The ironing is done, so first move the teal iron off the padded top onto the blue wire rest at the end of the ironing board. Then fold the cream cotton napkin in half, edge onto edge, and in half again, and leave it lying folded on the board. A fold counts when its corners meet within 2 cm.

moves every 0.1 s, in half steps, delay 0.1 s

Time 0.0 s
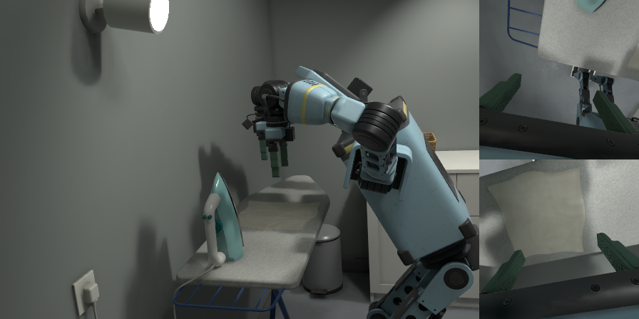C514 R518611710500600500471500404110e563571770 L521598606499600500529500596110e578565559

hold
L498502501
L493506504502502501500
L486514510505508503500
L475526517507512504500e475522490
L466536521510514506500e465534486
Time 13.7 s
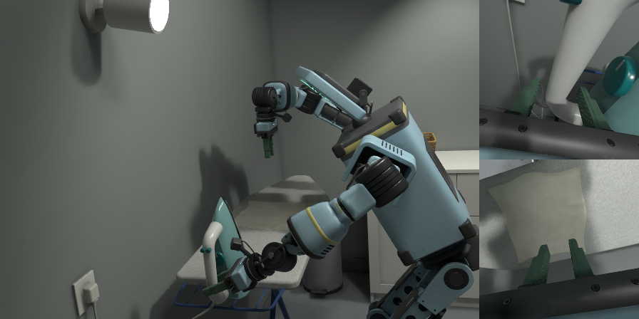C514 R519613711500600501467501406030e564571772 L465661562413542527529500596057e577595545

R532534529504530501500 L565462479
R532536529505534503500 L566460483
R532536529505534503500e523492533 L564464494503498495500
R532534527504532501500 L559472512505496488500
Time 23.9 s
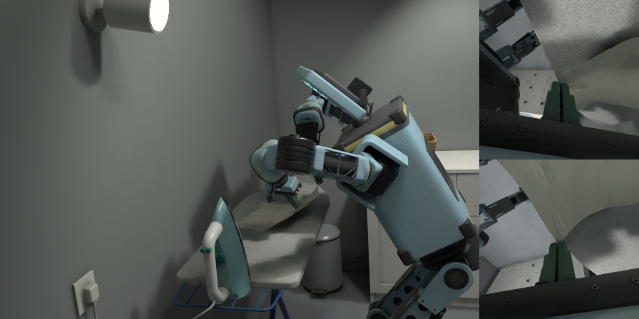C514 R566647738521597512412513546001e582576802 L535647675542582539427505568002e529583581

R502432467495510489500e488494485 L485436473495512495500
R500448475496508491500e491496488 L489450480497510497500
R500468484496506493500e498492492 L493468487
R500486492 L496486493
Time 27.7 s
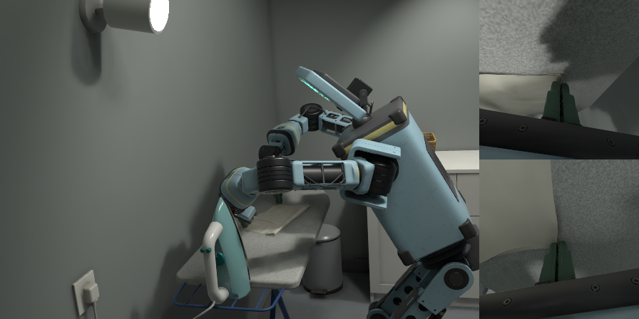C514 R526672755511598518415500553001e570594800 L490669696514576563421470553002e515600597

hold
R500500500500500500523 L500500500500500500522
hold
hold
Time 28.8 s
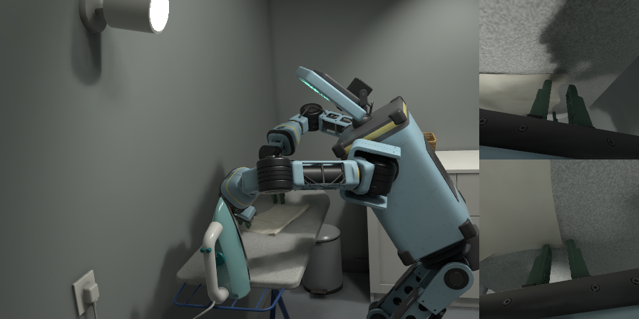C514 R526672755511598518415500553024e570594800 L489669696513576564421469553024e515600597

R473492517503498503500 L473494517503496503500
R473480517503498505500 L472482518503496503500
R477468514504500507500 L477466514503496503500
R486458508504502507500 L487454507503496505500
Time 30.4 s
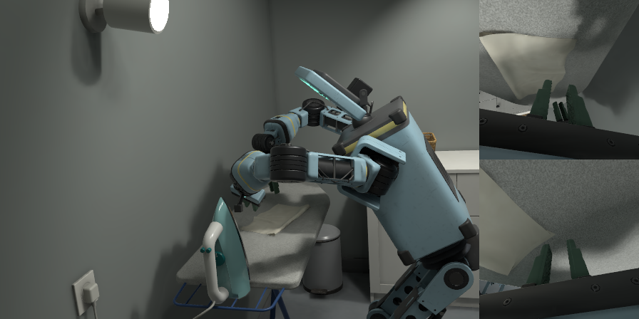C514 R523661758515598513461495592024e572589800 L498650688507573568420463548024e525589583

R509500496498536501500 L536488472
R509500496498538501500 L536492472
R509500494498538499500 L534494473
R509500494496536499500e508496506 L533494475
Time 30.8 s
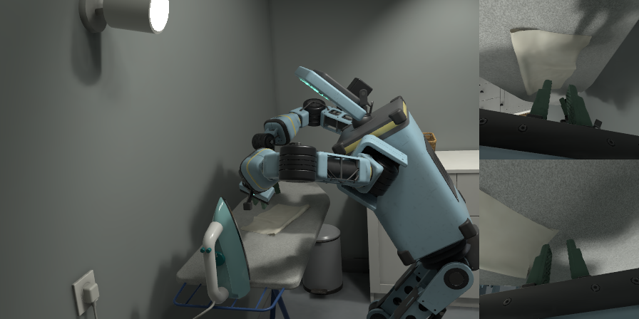C514 R525661757518598506487496599024e574589801 L506647682507573568420463548024e531588576

R509500494498536501500e510492506 L534494473
R509500494498538501500e510494508 L534496473
R509500494498538499500 L536496472e528516464
R509500496498536499500 L535494474
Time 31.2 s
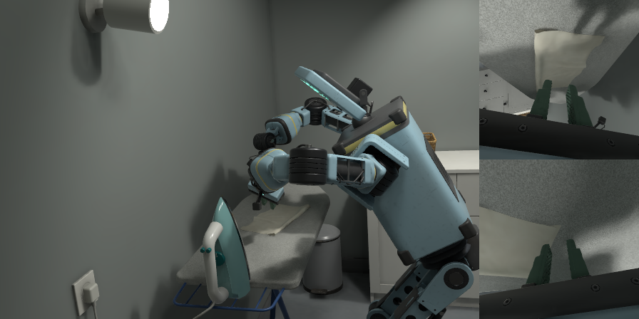C514 R527661755519598499515498599024e575588803 L513646676507573568420463548024e536589569

R509502496498536499500 L534496473
R507500494498536501500 L533496475
R507498494498532501500 L531496477
R505498497498524501500 L522496482500500500500
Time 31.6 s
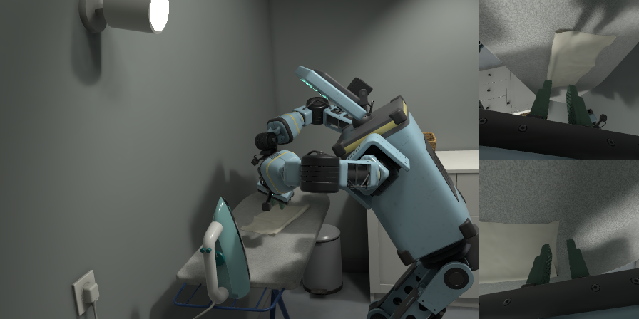C514 R529661754519598492541499591024e578588805 L520645670507573568420463548024e543592561

R503500497498516501500 L513498488
L507500494
R500500500500502500500
hold
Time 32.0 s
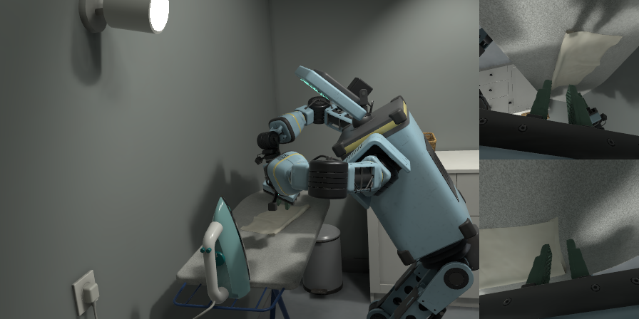C514 R530661753517598489553500585024e579588806 L524645668506573568420463548024e546595558

hold
L500500500
L498500499
L495500495500498500500
L491498490501496502500
L486498487501494502500
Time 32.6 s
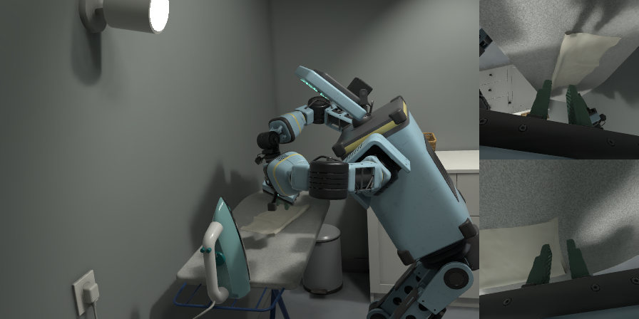C514 R530660754517598489553500585024e579588806 L523645667506573568420463547024e547595558

L483498484502494501500
L480498480502494501500e517510487
L479498476503492503500e523512484
R500500500 L477496475503490503500e523516484
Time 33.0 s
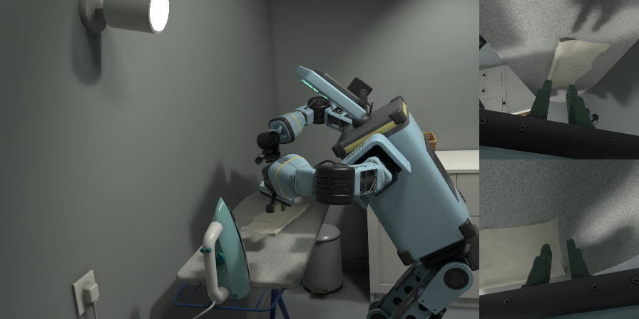C514 R530661754517598489553500585024e579588806 L519644663502572569418461542024e550597555

L476496471503490503500e525520483
L474498470502490501500e524526481
L474500470504490501500e524534481
L474500470507488502500e528538482
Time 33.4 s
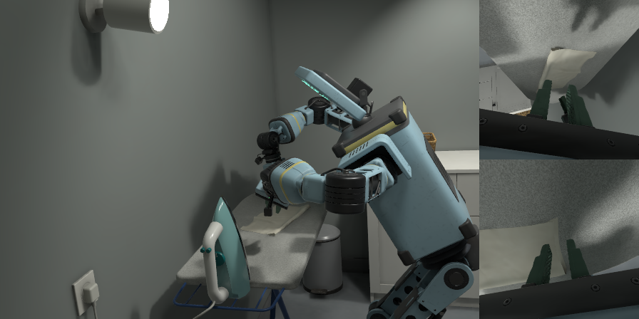C514 R530661754517598489553500585024e579588806 L514644657495570571416458535024e555602551

L475502469507488502500e527542485
L476504471508490500500
L477506475510492499500
Re500498500 L478508481510494499500e517556494
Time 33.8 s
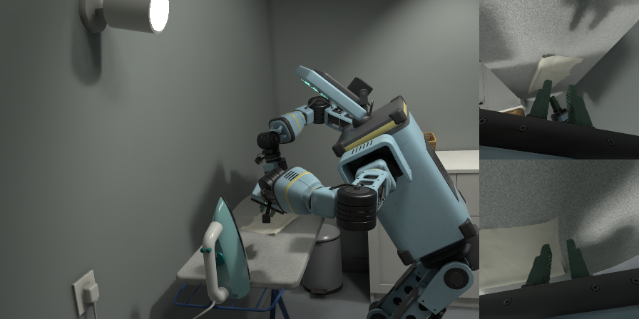C514 R530661754517598489553500585024e579588806 L509644650489565575414456526024e561611548

L482510488510494499500e512564499
L483510496512496499500e505572505
L486514504514500498500e503574510
L487514514514502498500e496572516
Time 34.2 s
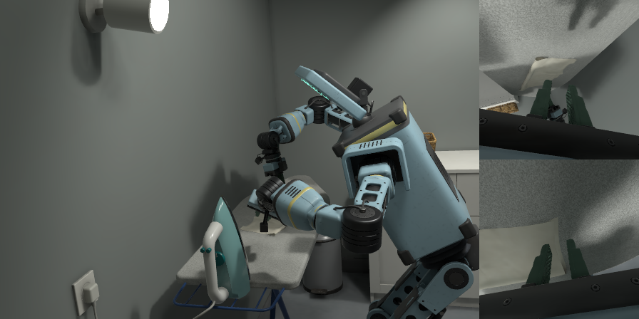C514 R530661753517598489553500585024e579588806 L505647648487559580413455519024e563625547

L490514525514504498500e488572524
L495512536514508498500e479572530
L498510548515512500500e471570539
L501506560513516501500e463566547
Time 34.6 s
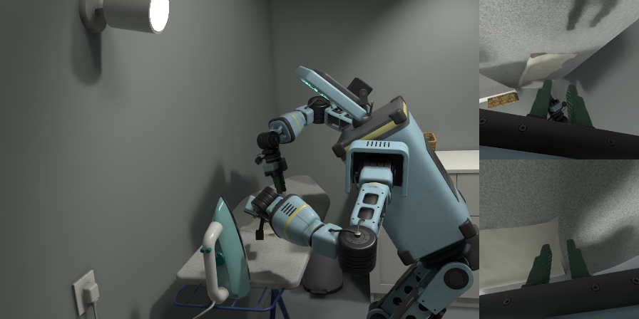C514 R530661754517598489553500585024e579588806 L503650654492550586413454518024e561640552

L505502569511518501500e455560557
L512500579509522504500e448552563
L517496589510526506500e444544570
L525488595508528506500e437534576
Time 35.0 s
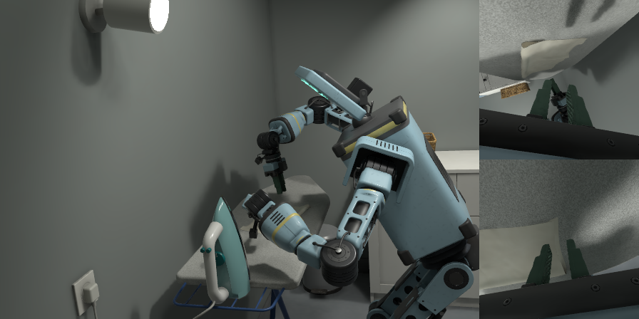C514 R530661753517598489553500585024e579588806 L505650670504543590418450528024e551653564

L532484599504530509500e434524581
L539482602501532512500e433512586
L545478602500534515500e432498590
L554480597498536517500e435488591
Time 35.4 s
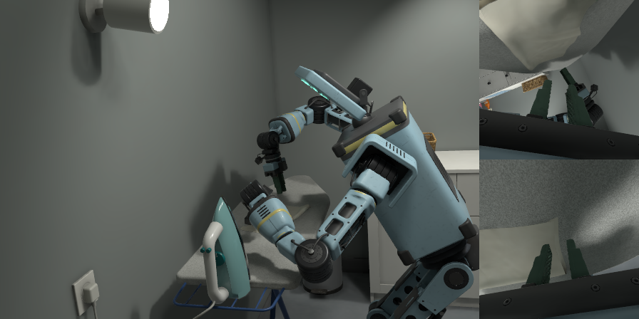C514 R530660753517598489553500585024e579588806 L512647692522542588430444544024e537659582

L560482594495536520500e438478595
L565482593493536522500e441468598
L565486584490536525500e446456595
L569490575489536528500e452448593
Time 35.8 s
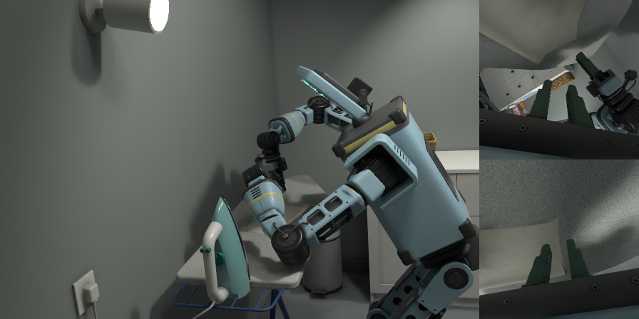C514 R530661754517598489553500585024e579588806 L525643712538550578454438563024e524654602

L569494565487534530500e460444591
L567500557483532531500e465436588
L561506550484530533500e473430586
L557510543482528534500e481428579
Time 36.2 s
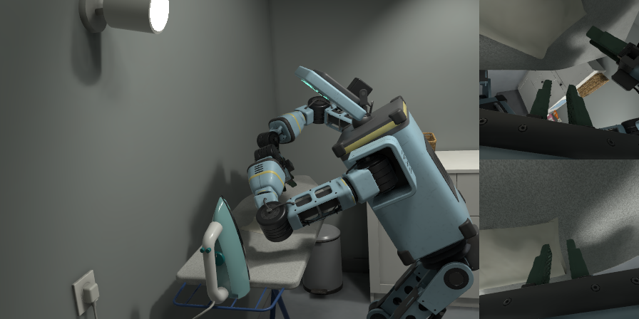C514 R530661754517598489553500585024e579588806 L539642726542568560486439578024e514642622

L550514534482526534500e489428575
L542518528482524536500e496430571
L535522522482522536500e501432566
L527522518482520536500e505430561
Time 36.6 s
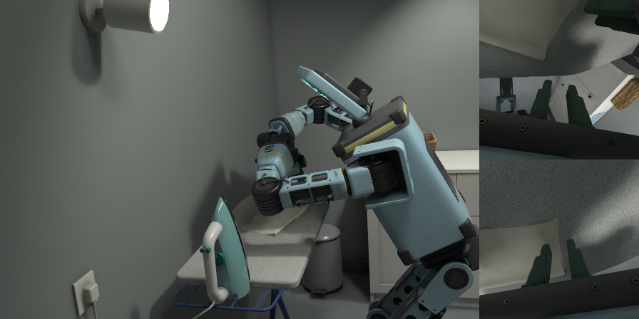C514 R530661754517598489553500585024e579588806 L549646733532585543516451585024e512627638

L520522511482518536500e510434555
L513520509484516533500e513440548
L508522506483514531500e516444545
L503520503485512529500e520446544
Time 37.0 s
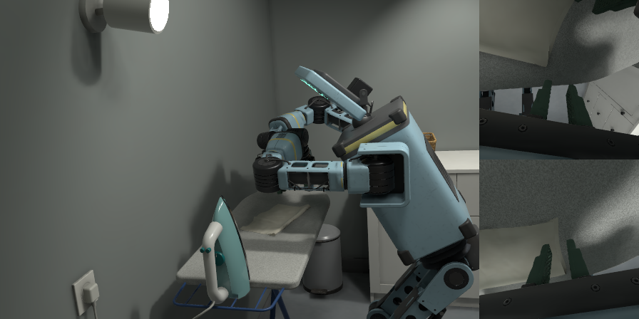C514 R530661754517598489553500585024e579588806 L553651736514595528538469587024e514613651

L499514502487510528500e520450538
L494514502488508526500e519460532
L494512500490508523500e517466527
L494510500490506519500e516468523
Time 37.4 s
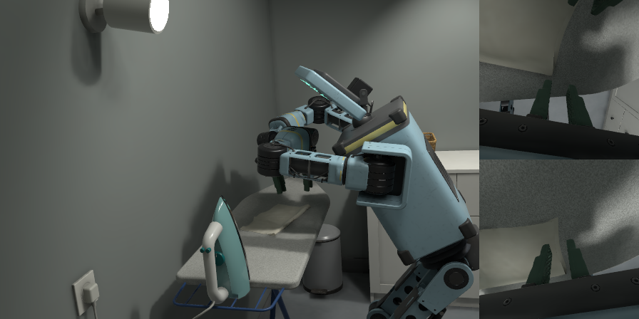C514 R530660754517598489553500585024e579588806 L552654737496598517549487586024e518603659

L492508500492504517500e515472519
L494506500493504514500
L494502500495504512500
L496502499498502507500
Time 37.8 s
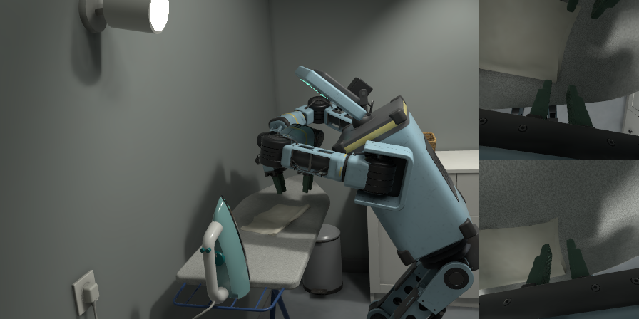C514 R530661754517598489553500585024e579588806 L551655736485598512553498585024e521597663

hold
hold
L500500500500500500500
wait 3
L501498502
hold
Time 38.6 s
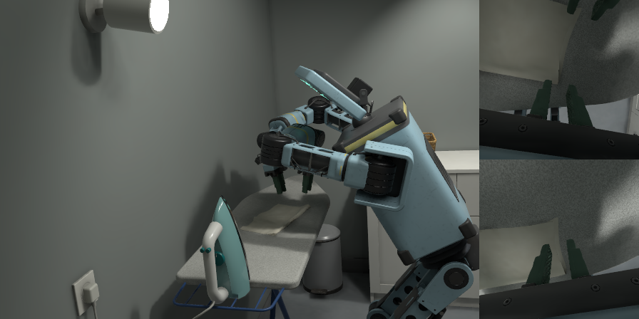C514 R530661754517598489553500585024e579588806 L551655736483598511553500585024e522596664

hold
R499508498498500501510 L499512498498500501510
R499516496 L498526499
R499526496498502501500 L494542502497500503500
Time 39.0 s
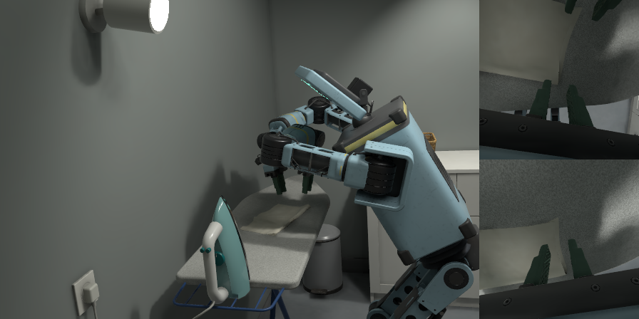C514 R530662753517598488553501585034e579588806 L551657736482598511553500585032e522597664

R498532494497502503500 L492552502497500503500e503518510
R498536494 L494552500497498503500
R498534494496500501500 L494546500497498503500
R499530496 L496538501
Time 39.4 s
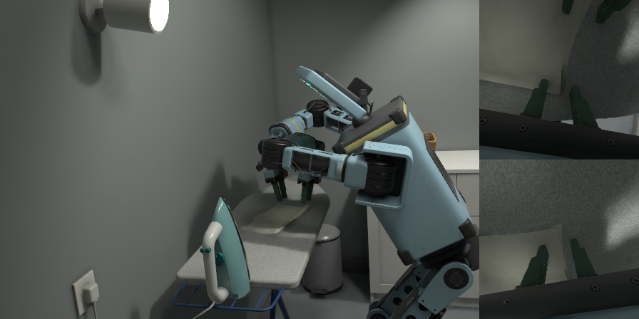C514 R530669752516598486554503584034e578591807 L549667737480598508552504585034e522600666

R499526498 L498530501
R500518500 L500520500
R500512500 L502514499
R500508500 L500510500
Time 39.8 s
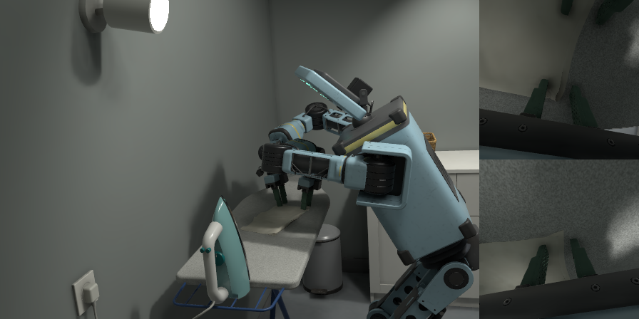C514 R529673752516598485554504584034e577594807 L548672737480598507552504585034e522604667

hold
hold
R498506499498500501497 L499508498499500498497
R497506497 L499506498
R497506497498500501497 L499506496
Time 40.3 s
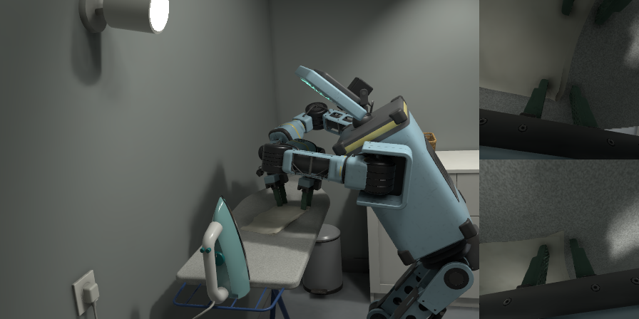C514 R529673752516598486554504584032e577594807 L548672737480598508552504585034e522604667

R497506495 L497506497500500500497
R497506495500500500497 L497506495
R497506495 L497506497500500500497
R497506495498500501497 L497506495
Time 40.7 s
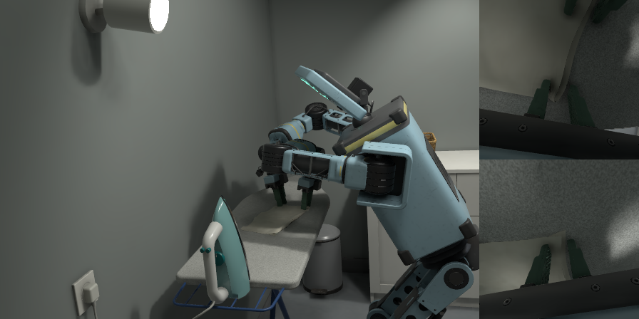C514 R529673751516598486554504584026e576594806 L548672736480598507552504585028e522604667

L497506497499500498497
R497506497500500500497 L497506495
L497506497500500500497
R497506497500500500497 L497506495
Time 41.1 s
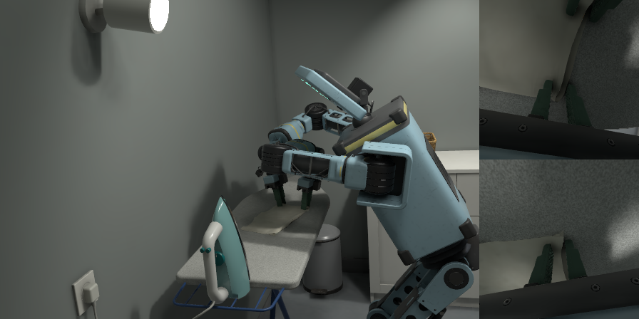C514 R529673750515598485554504584019e576594806 L548672735480598507552504585022e521604666

R497506497 L497506497500500500497
R497506497500500500497 L497506495
L497506497499500498497
R499506498499500498497 L497506495
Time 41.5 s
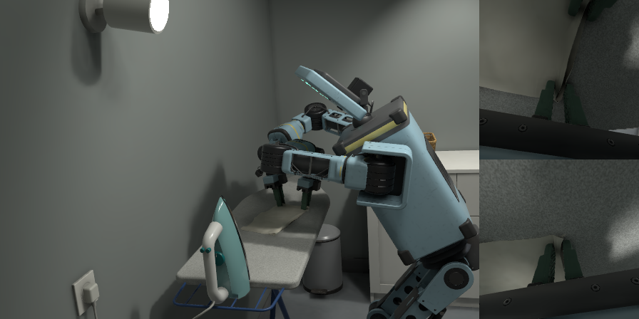C514 R528673750515598485554505584013e576594805 L547672735480598507552505585016e521604666

R499506496 L497506497500500500497
R499506496500500500497 L497506495
R497506497 L497506497500500500497
L497506495
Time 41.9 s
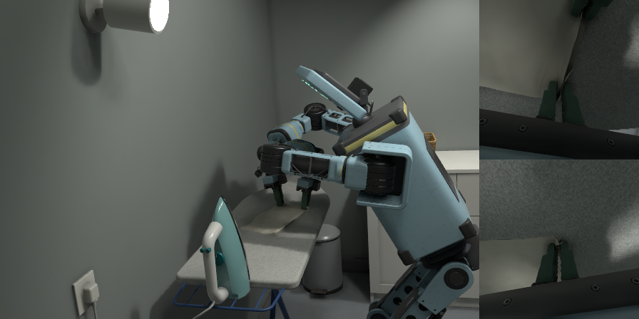C514 R528673749515598485554505584007e575595805 L547672734480598507552504585010e521604665

R497506497
L497506497
R499506496
hold
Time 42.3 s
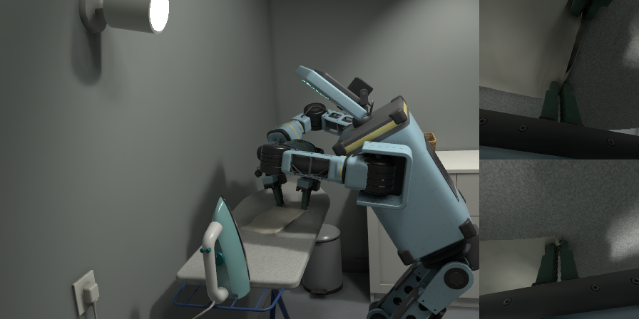C514 R527673749515598485554505584006e575595805 L547672734480598508552504585006e520604664

L497506497
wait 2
R499500498 L497500495
R497492497 L495492495
R496478493e498484492 L494478493
R496462491500500500497 L494462491e496472485
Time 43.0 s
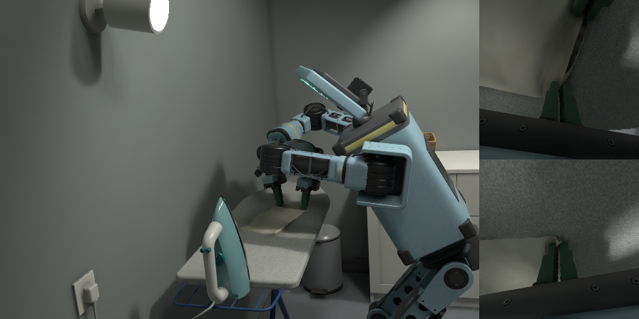C514 R527672748515598485554505584005e575594805 L546672733480598507552504585005e520604664

R492448484502500499500 L492450486502500499497e494466477
R486440477 L487444481e490468470
R480438472501500498500e494480485 L481442474e490470461
R479436468e484474469 L480440470501502498500e492468461
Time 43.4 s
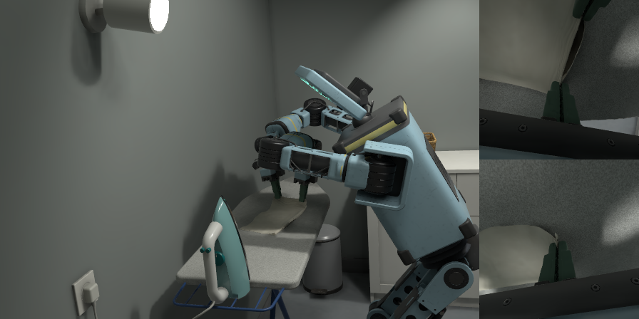C514 R525662745515598486554504584002e574588801 L544662730480598508552503585002e519598659

R479436468501498498509 L480440470
R477432467502498499500 L480436470502500499509
R479436466502500499500 L480440470
R479436468502500499500 L480440470502500499509
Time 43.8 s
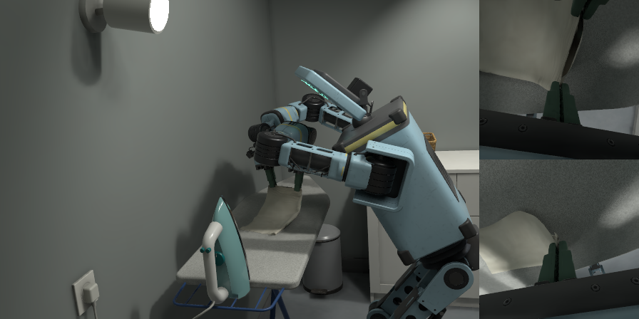C514 R521648738517598487553502585003e570582794 L540648724481598510553502585003e517591650

R480438470502500499500 L480442472
R482444472502500499500 L483446473
R486456477 L485458481499500498500
R490472486502500499500 L491474488
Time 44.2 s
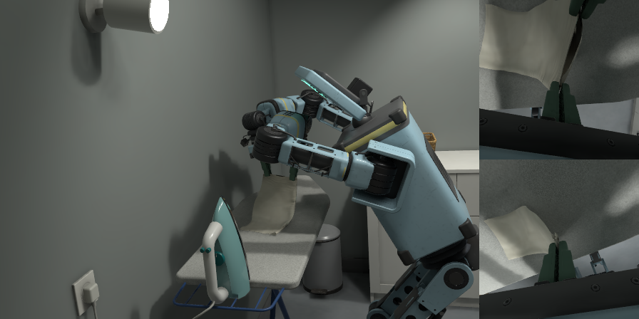C514 R517635731517598488553501585003e567577787 L536636718482598511553501585004e516586641

R496486493 L495488495500500500500
hold
L500500500
hold
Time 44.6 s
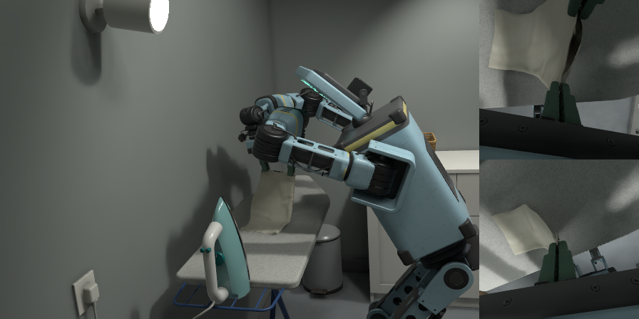C514 R515631729517598489553500585003e566576783 L535632716482598511553500585004e516585639

hold
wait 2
R497512497 L498510494
R496524491498500501500 L496520486502500499500
R493542481496500501500 L490536478e488518470
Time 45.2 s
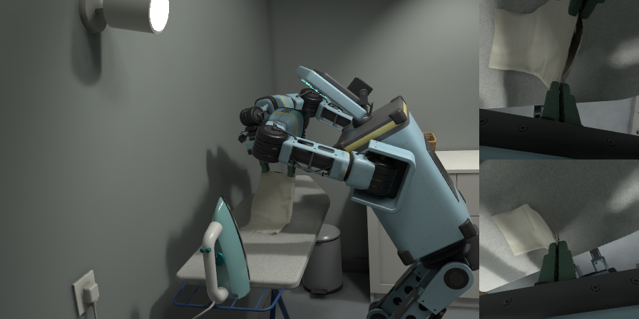C514 R515632729517598489553500585003e566576783 L535633715482598511553500585004e516585639

R491556473495502503500 L486548469503500497500e487522460
R485560465493502504500 L482552461503502497500e484532448
R479554458489502507500 L478548454505502495500
R470544448486504510500 L471540445509502494500
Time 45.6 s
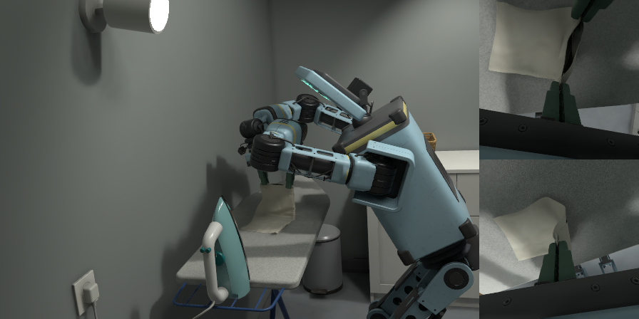C514 R513644723515598484554505584003e563581782 L532643708484598514554497584004e513591631

R465534443484504510500e480522480 L466534441511502493500
R464532439482504511500 L464534439511502493500
R464534439483504513500 L462536442509502494500
R465538443483504513500 L465538445509502494500
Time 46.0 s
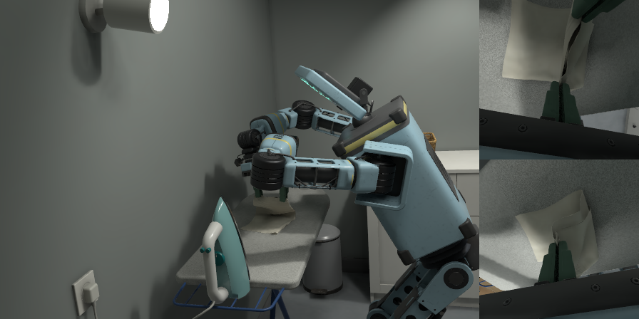C514 R504653709506596471556521580003e557589777 L523652694490597522555487583004e512602607

R466536449484504510500 L466538449507502496500
R469538452486504508500 L469540452507502496500
R472538458487504507500 L472540458507502496500
R476538463491502506500 L476536463505502497500
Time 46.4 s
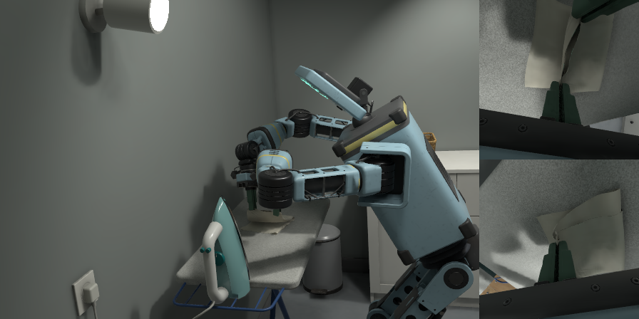C514 R498660699500592462556532576003e554595774 L517660684493596527555481581004e515608595

R480534470493502506500 L479534468503500497500e518516458
R483530475493502506500 L483530475503500497500
R487524481493502504500 L487524481504500499500
R490516486 L490516486
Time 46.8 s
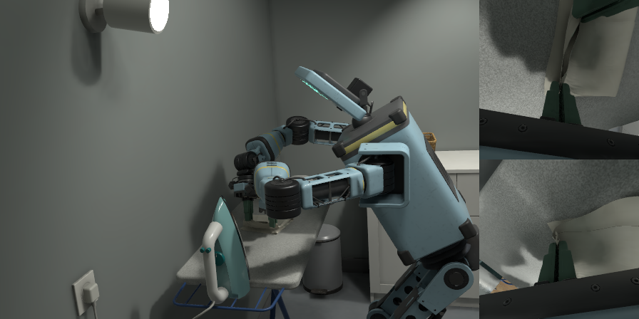C514 R494667693496590457556538574003e551601770 L513667678495595530556477580004e519613585

R496512491499500502500 L496512491502500499500
R498506494
L500502500
hold
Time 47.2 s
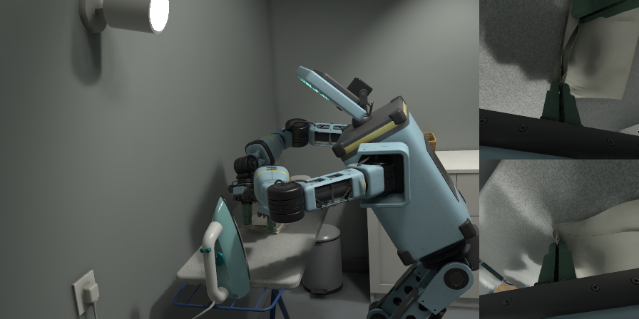C514 R493669691494589456555540573003e551603768 L512669676495595531556476580004e521615583

hold
hold
R501500502500500500521 L500500500500502500520
hold
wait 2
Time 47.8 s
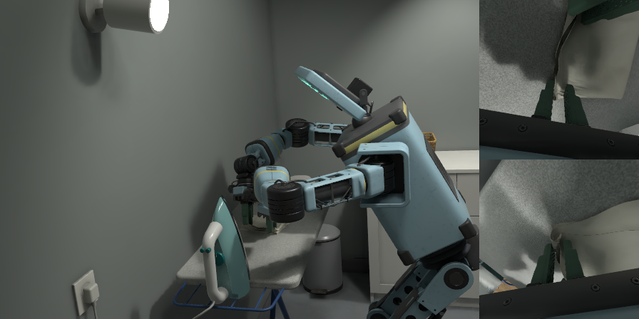C514 R493669691494589456555540573023e551603769 L512669676496595531556476579024e521615583

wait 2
R497500497 L497500497
R494500491498500501500 L496500493498498501500
R492498484 L490500486
R486498477496502501500 L486498477496500501500
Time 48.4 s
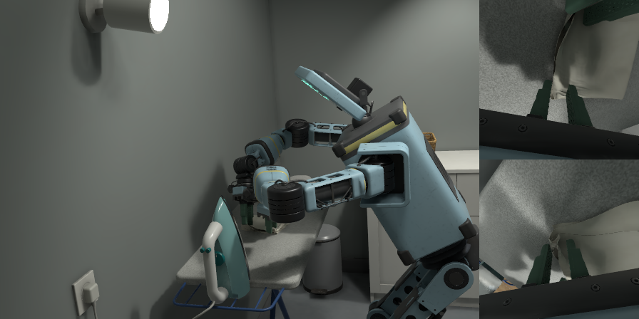C514 R493669690494589455555540573024e550604768 L512669676495595531556477580024e521615582

R485490473495502503500 L483492473497500503500
R484480477495502503500 L483482475495498503500
R487464483495502503500 L488466478493498504500
R489450490495502503500 L493450481493498504500
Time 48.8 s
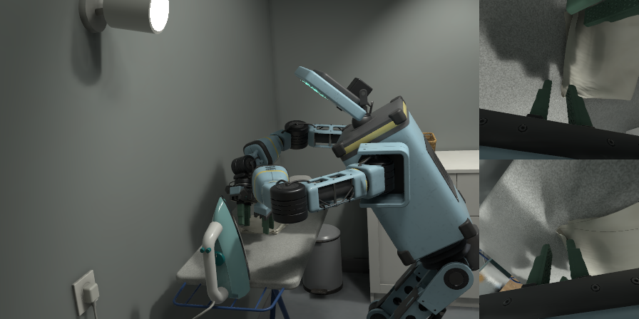C514 R490666685492588453555543571024e549604764 L509667670494596528556480581024e523614579

R488438503495500503500 L505442478495500503500e510466489
R486432518497500503500 L515438469497500503500
R483432529 L523434463
R480436536 L528436458
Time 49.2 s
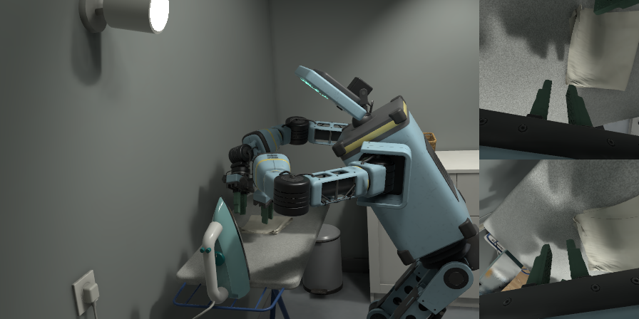C514 R487654686490586450555547569024e550599765 L509655665491597525556484582024e525607576

R484446533 L525446462
R488462526 L520462472
R492478517 L511478485
hold
